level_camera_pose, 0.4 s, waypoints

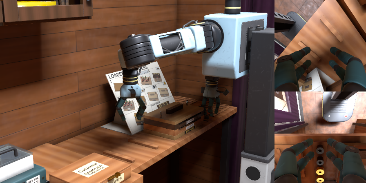R 363 577 1806, 0 100 0, -60 0 -80, 31, tips 19 -24 131, 19 23 131, -19 23 131, -19 -23 131. L -29 472 1434, 0 100 0, -99 0 -13, 45, tips 19 31 131, 19 -30 131, -19 -31 131, -19 31 131. Base. Camera 617, 0 25 97, 100 1 0
R591644702500600500440500420031t500500500i500500500m500500500r500500500 L493618608500600500401500487045t500500500i500500500m500500500r500500500 B500500500

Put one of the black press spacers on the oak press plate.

R591650702500600500439500420031
